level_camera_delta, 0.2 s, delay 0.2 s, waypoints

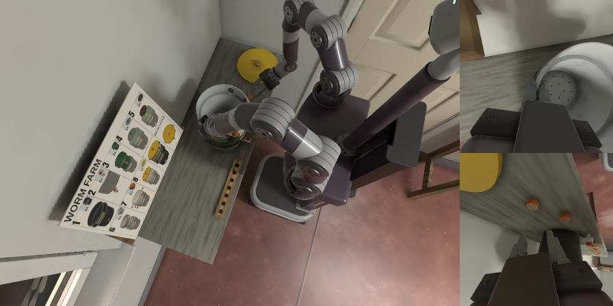R 112 1205 717, -64 75 -19, 56 29 -77, 42. L -125 1025 442, -36 86 35, 67 -2 74, 9. Base. Camera 1310, -2 95 30, 100 2 0

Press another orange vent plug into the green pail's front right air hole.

R502533524469549490500 L499500500499500502491 B501501500
